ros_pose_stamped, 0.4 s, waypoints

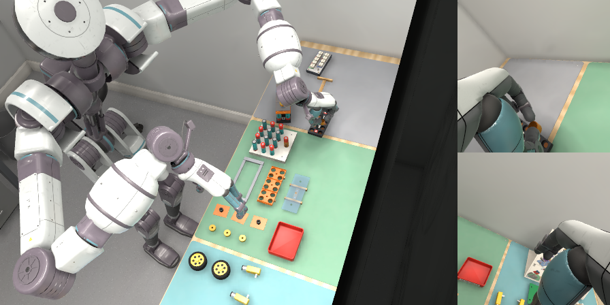R 628 -121 408, 0 0 -100, 100 0 0, 119, tips 21 -14 152, 30 130 154, 6 130 155. L 668 445 140, -1 0 -100, -45 -89 1, 2, tips 24 -42 134, 27 -74 136, 9 -55 79. Base. Camera 1128 -562 1558, -40 42 -82, 83 54 -14
right_pose: {position: {x: 0.6284, y: -0.1208, z: 0.4083}, orientation: {x: 0.707, y: 0.707, z: 0.001, w: 0.001}}
right_gripper: {position: 0.1190}
right_thumb: {thumb_x: 0.0213, thumb_y: -0.0136, thumb_z: 0.1519}
right_index: {index_x: 0.0300, index_y: 0.1296, index_z: 0.1536}
right_middle: {middle_x: 0.0057, middle_y: 0.1303, middle_z: 0.1545}
left_pose: {position: {x: 0.6681, y: 0.4450, z: 0.1403}, orientation: {x: 0.972, y: -0.234, z: -0.003, w: 0.003}}
left_gripper: {position: 0.0024}
left_thumb: {thumb_x: 0.0241, thumb_y: -0.0418, thumb_z: 0.1336}
left_index: {index_x: 0.0269, index_y: -0.0744, index_z: 0.1356}
left_middle: {middle_x: 0.0089, middle_y: -0.0549, middle_z: 0.0792}
base: {forward: 0.0000, left: 0.0000, turn_left: 0.000}

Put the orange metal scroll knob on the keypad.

right_pose: {position: {x: 0.6284, y: -0.1208, z: 0.4083}, orientation: {x: 0.707, y: 0.707, z: 0.001, w: 0.002}}
right_index: {index_x: 0.0300, index_y: 0.1295, index_z: 0.1536}
right_middle: {middle_x: 0.0057, middle_y: 0.1302, middle_z: 0.1545}
left_pose: {position: {x: 0.5956, y: 0.5785, z: 0.1401}, orientation: {x: 0.902, y: -0.432, z: -0.001, w: 0.006}}
left_gripper: {position: 0.0004}
left_thumb: {thumb_x: 0.0251, thumb_y: -0.0496, thumb_z: 0.1303}
left_index: {index_x: 0.0281, index_y: -0.0673, index_z: 0.1324}
left_middle: {middle_x: 0.0089, middle_y: -0.0549, middle_z: 0.0791}
base: {forward: 0.0001, left: 0.0001, turn_left: 0.000}
